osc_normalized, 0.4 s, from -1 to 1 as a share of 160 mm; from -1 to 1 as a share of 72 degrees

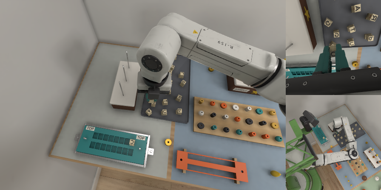R 709 214 912, 0 0 -100, 14 -99 0, 15. Base. Head 11 64. Camera 503 207 1350, 43 8 -90, 19 -98 0

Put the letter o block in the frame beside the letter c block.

[-0.296, 0.137, -0.004, -0.002, -0.002, 0.394, 0.83, 0.000, 0.000, 0.000, 0.000, 0.000]
